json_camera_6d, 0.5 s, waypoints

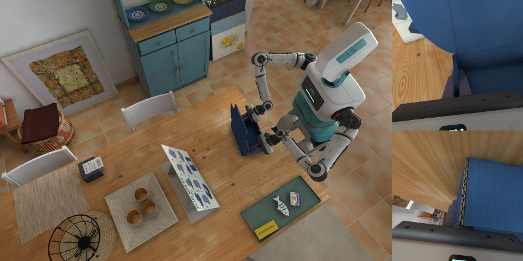R 271 -53 1644, -80 45 39, 23 84 -50, 10. L 333 153 1535, -75 48 45, -23 -84 50, 9. Base. Camera 1429, -1 -50 -86
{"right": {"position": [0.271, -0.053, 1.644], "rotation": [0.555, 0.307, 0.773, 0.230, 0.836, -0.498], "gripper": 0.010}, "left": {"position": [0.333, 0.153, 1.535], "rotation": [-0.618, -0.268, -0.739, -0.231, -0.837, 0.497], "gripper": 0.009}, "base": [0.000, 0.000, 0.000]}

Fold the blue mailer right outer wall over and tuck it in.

{"right": {"position": [0.274, -0.047, 1.666], "rotation": [0.569, 0.315, 0.759, 0.203, 0.841, -0.502], "gripper": 0.025}, "left": {"position": [0.333, 0.151, 1.535], "rotation": [-0.609, -0.274, -0.744, -0.216, -0.845, 0.488], "gripper": 0.000}, "base": [-0.001, 0.000, 0.000]}
